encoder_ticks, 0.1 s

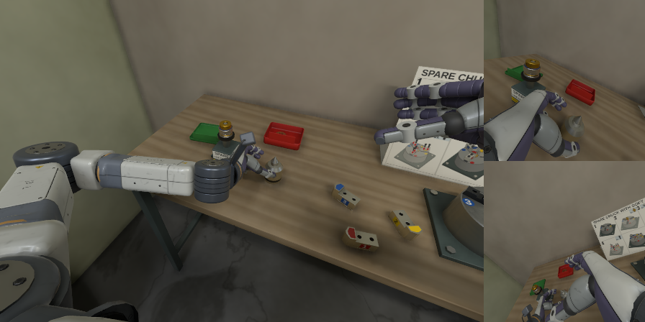R joints 75 42 -33 142 -118 84 -58, 420 -43 1183, 21 88 -42, 97 -22 1, 96, tips 15 -12 123, 21 106 124, 4 106 125, -13 107 122, -28 104 102. L joints 64 58 -80 133 11 -73 147, 548 158 910, 57 -58 -59, -71 -70 0, 72, tips 15 -4 125, 23 -91 126, 7 -91 125, -10 -40 65, -21 -39 59. Torso joints 602. Camera 125 35 1320, 67 31 -67, 42 -91 0
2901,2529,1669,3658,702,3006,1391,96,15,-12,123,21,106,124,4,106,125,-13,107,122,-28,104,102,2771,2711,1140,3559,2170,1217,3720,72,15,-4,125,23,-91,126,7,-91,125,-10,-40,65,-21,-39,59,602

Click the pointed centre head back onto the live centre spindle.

2901,2529,1669,3659,702,3006,1391,96,15,-12,123,21,106,124,4,106,125,-13,107,122,-28,104,102,2750,2683,1133,3529,2139,1221,3728,62,15,-13,125,23,-86,126,7,-86,125,-10,-41,66,-21,-39,58,602
